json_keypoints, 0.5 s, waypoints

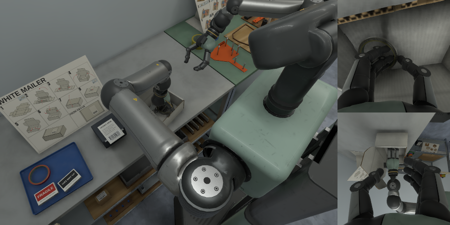R 488 -261 221, 8 72 -69, -99 -3 -14, 46, tips 0 -33 145, 23 31 147, 0 31 146, -23 31 147. L 523 -54 29, 14 1 -99, 19 98 3, 7, tips 0 17 144, 23 -16 146, 0 -7 146, -23 -17 146. Base. Camera 37 375 961, 39 -40 -83, -73 -68 -2
{"right": {"points": [478.8, -346.7, 304.1, 520.4, -259.9, 225.4, 455.5, -261.7, 216.4], "thumb": [0.0, -32.7, 144.9], "index": [23.0, 30.9, 146.8], "middle": [0.0, 30.5, 146.4], "ring": [-23.0, 30.9, 146.5]}, "left": {"points": [506.2, -55.1, 148.1, 525.2, -40.9, 29.7, 520.0, -67.2, 28.8], "thumb": [0.0, 17.2, 144.5], "index": [23.0, -16.2, 146.2], "middle": [0.0, -7.4, 145.7], "ring": [-23.0, -17.4, 146.4]}, "base": [0.0, 0.0, 0.000]}

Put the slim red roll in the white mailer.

{"right": {"points": [477.9, -347.3, 303.4, 520.0, -260.0, 225.4, 455.2, -261.6, 216.2], "thumb": [0.0, -32.4, 145.2], "index": [23.0, 31.0, 146.9], "middle": [0.0, 30.2, 146.8], "ring": [-23.0, 30.3, 146.9]}, "left": {"points": [500.4, -34.2, 238.2, 521.3, -7.5, 120.2, 511.4, -57.7, 118.2], "thumb": [0.0, 24.9, 144.5], "index": [23.0, -23.7, 146.1], "middle": [0.0, -23.4, 146.6], "ring": [-23.0, -23.7, 146.4]}, "base": [-0.1, -0.2, 0.000]}
